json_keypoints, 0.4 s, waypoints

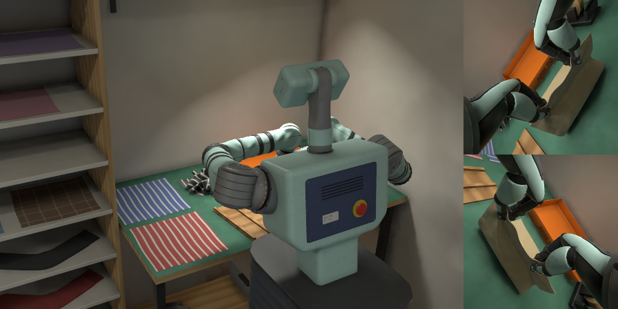R 456 -279 110, -21 -5 -98, 94 26 -22, 0, tips 13 33 105, 18 41 105, 4 38 106. L 452 -173 110, -18 4 -98, -96 23 18, 0, tips 12 -33 105, 19 -41 105, 4 -37 105. Base. Camera -899 811 1013, 78 -44 -44, -49 -87 2
{"right": {"points": [480.9, -273.3, 227.0, 446.3, -281.9, 112.0, 465.1, -276.8, 107.7], "thumb": [13.0, 33.0, 105.2], "index": [18.2, 41.1, 105.2], "middle": [4.1, 38.4, 106.1]}, "left": {"points": [473.1, -178.3, 227.7, 442.1, -170.9, 111.6, 461.3, -175.5, 107.9], "thumb": [12.0, -33.1, 104.7], "index": [18.8, -41.2, 105.3], "middle": [3.6, -37.3, 105.2]}, "base": [0.0, 0.0, 0.000]}

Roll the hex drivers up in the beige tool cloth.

{"right": {"points": [500.0, -272.4, 219.5, 461.5, -283.2, 106.0, 480.2, -278.3, 100.9], "thumb": [16.7, 62.3, 90.6], "index": [15.2, 22.1, 95.5], "middle": [4.2, 28.1, 100.1]}, "left": {"points": [493.5, -179.1, 220.1, 458.1, -169.5, 105.4, 477.1, -174.0, 100.9], "thumb": [16.0, -61.1, 90.5], "index": [14.8, -21.6, 95.1], "middle": [4.5, -28.3, 99.7]}}
